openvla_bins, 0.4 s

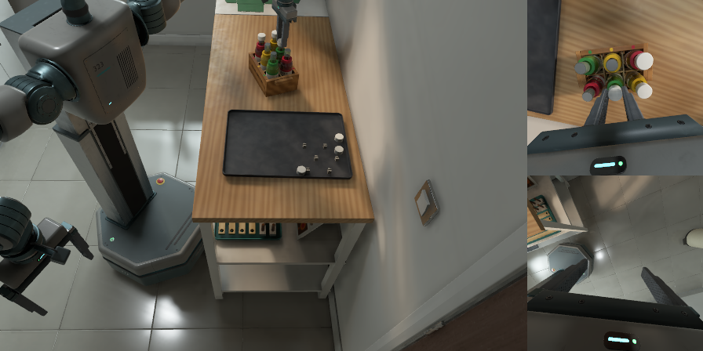R -434 230 795, -4 59 81, -45 71 -54, 128. L 76 -564 1533, -4 59 81, -41 -74 53, 32. Base. Camera 1941, 4 -59 -80

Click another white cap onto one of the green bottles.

129 127 128 128 128 128 255 129 122 122 127 128 128 44 128 128 128
